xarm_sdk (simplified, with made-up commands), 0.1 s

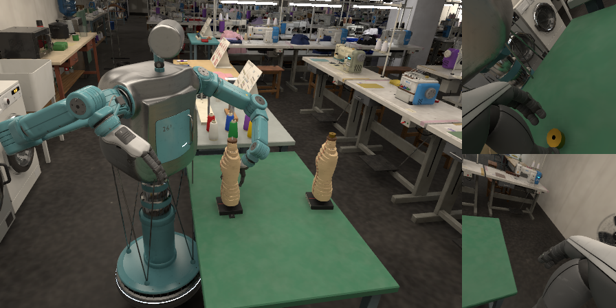R 418 -401 423, 0 31 -95, 100 0 0, 96, tips 15 -11 123, 21 103 125, 4 104 125. L 316 193 46, -1 0 -100, 92 40 -1, 45, tips 15 -17 124, 24 -77 125, 6 -77 125. Base. Camera 1009 -907 866, -48 75 -46, 83 56 4
right.set_servo_cartesian([418.2, -400.8, 422.7, -179.9, -18.0, 89.9])
right.set_gripper_position(850)
right.move_thumb(14.6, -10.9, 123.4)
right.move_index(21.3, 103.1, 125.1)
right.move_middle(4.2, 104.5, 125.5)
left.set_servo_cartesian([316.4, 192.7, 45.9, -179.6, -0.1, 113.7])
left.set_gripper_position(402)
left.move_thumb(15.1, -16.9, 124.2)
left.move_index(23.8, -77.3, 125.4)
left.move_middle(6.4, -77.4, 125.0)
base.move(0.0, 0.0, 0.0)

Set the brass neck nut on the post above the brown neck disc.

right.set_servo_cartesian([418.1, -400.7, 422.8, -179.9, -18.0, 89.9])
right.move_thumb(14.7, -11.5, 123.7)
right.move_index(21.3, 104.6, 124.9)
right.move_middle(4.3, 104.6, 125.5)
left.set_servo_cartesian([316.5, 192.8, 44.6, -179.7, 0.0, 113.2])
left.set_gripper_position(403)
left.move_thumb(15.2, -17.0, 124.2)
left.move_index(23.6, -76.8, 125.6)
left.move_middle(6.4, -76.7, 125.1)
